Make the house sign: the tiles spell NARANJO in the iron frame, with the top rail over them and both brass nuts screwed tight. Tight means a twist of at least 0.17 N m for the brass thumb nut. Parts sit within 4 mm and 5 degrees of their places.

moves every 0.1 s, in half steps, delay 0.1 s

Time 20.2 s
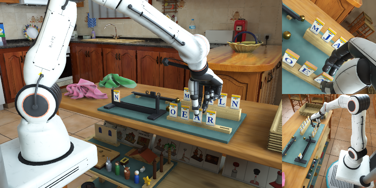C517 R558592477500600500556500583023t521544677i534588678m509589678r486558593l470555584e454478429

hold
hold
Rt500505500i500496500m500496500
hold
Rt500505500i500496500m500496500
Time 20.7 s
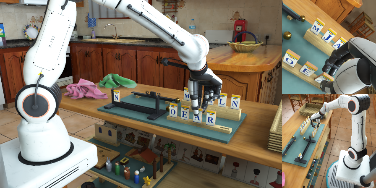C517 R557592477500600500556500583018t521547677i534586678m509587678r486558593l470555584e453478429

Rt500504500i500496500m500496500
Rt500504500i500496500m500496500
Rt500504500i500496500m500495500
Rt500504500i500496500m500495500
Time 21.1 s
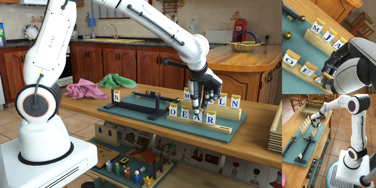C517 R557592477500600500556500583007t521552677i534580678m509581678r486558593l470555584e453478429

Rt500499500i500495500m500495500
Rt500503499i500500499m500500499
Rt501508497i499499499m499499498r500500498l500500498
Rt501513496i499499499m499498498r500500496l501500496
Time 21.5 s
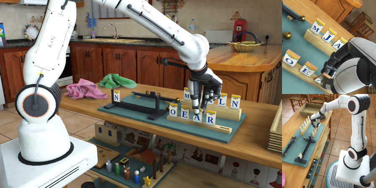C517 R557592477500600500556500583006t521552677i534579678m509579678r486558593l470555584e453478429

Rt501510497i499496499r500500496l501501496
R500486500m500496498r500500496l501501496
R498466499r500500496l501501497
R501446507r500501496l500501497
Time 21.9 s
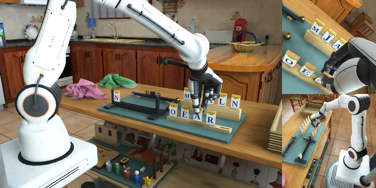C517 R558590477500600500556500583004t521554676i533580678m509580677r486557588l470557579e453478429

R508436520r500501496l500501497
R500438540
R481446562m500496499r499501496l500501497
R452464572
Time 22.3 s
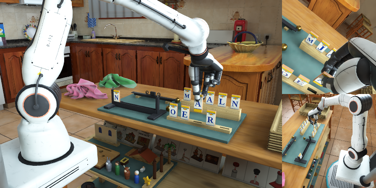C517 R558577483500600500556500583004t521554676i533580678m509579677r486558584l470558575e450477429

R426482569
R412494562r500502498l500501499
R409498560
R409500560
